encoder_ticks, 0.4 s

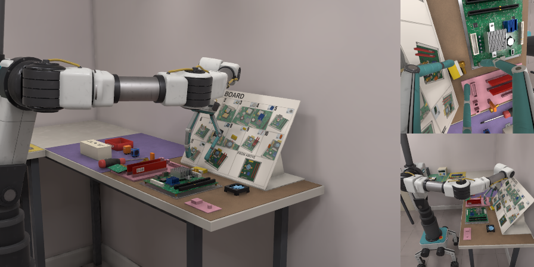R joints 92 25 -83 58 -89 105 79, 625 -123 67, -26 -2 -97, -69 71 17, 66, tips 0 -39 200, 34 20 200, -34 19 200. Torso joints 267. Base. Camera -540 -1380 510, 67 71 -21, 73 -69 0
3098,2331,1102,2709,1037,3247,2944,66,0,-39,200,34,20,200,-34,19,200,267,0,0,2048

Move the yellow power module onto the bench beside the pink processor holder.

3083,2313,1094,2673,1030,3234,3038,66,0,-39,200,34,19,199,-34,19,200,267,0,0,2048
